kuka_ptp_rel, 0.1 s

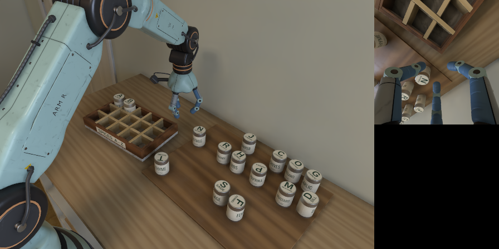R joints -17 38 81 -1 56 2, 559 167 123, 1 0 -100, 97 26 1, 50, tips 0 -33 146, 29 16 146, -29 17 146. Torso joints 317. Base. Camera 26 -410 678, 54 57 -62, 73 -69 1

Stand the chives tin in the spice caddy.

PTP_REL {A1 2.20, A2 0.34, A3 -0.79, A4 0.01, A5 0.54, A6 -4.89}
